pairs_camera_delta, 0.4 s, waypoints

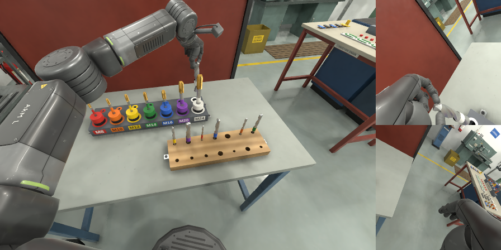R 556 9 218, 1 66 75, 18 -74 65, 96, tips 15 -12 123, 21 106 124, 4 106 125, -13 107 122, -28 104 102. L 33 -241 629, 2 63 78, -33 74 -59, 7, tips 17 -31 107, 20 -61 109, 7 -45 63, -10 -43 56, -22 -42 51. Base. Head 11 46. Camera 529, -1 -66 -75

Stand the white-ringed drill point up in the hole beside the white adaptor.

R: position x=+1 y=+0 z=+0 | L: position x=-2 y=+27 z=+34 rotation rx=+0.1 ry=+0.0 rz=+0.0 grip=-7 thumb thumb_x=+3 thumb_y=-12 thumb_z=-7 index index_x=+0 index_y=+13 index_z=-7 middle middle_x=+0 middle_y=+0 middle_z=+0 ring ring_x=+0 ring_y=+0 ring_z=+0 little little_x=+0 little_y=+0 little_z=+0 | base forward=+0 left=+0 turn_left=+0.0
